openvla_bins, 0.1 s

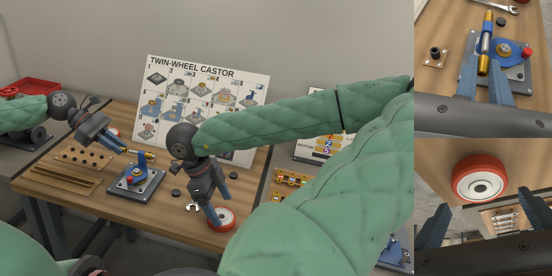R 37 179 839, 43 82 38, 30 -52 80, 87. L -256 29 970, 80 59 10, -29 52 -81, 15. Base. Camera 665, 6 -83 -56

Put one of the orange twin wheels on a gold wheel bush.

126 134 132 128 128 128 202 131 128 126 129 127 130 19 128 128 128
